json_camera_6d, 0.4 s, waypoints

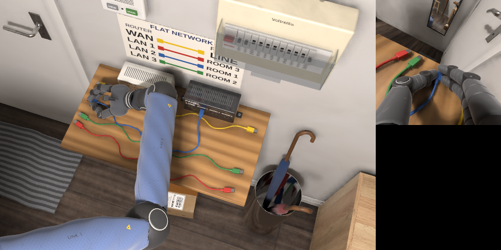R -338 -88 1580, -79 -2 61, 8 -99 8, 2, tips 0 -13 176, 15 7 177, -15 16 178. Base. Camera 1432, 0 -40 -91
{"arm": {"position": [-0.338, -0.088, 1.580], "rotation": [-0.608, -0.112, -0.786, 0.081, -0.994, 0.079], "gripper": 0.002, "thumb": [0.000, -0.013, 0.176], "index": [0.015, 0.007, 0.177], "middle": [-0.015, 0.016, 0.178]}, "base": [0.000, 0.000, 0.000]}

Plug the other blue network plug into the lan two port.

{"arm": {"position": [-0.339, -0.094, 1.562], "rotation": [-0.623, -0.153, -0.767, 0.138, -0.987, 0.085], "gripper": 0.000, "thumb": [0.000, -0.004, 0.172], "index": [0.015, 0.002, 0.174], "middle": [-0.015, 0.001, 0.173]}, "base": [0.000, 0.000, -0.001]}
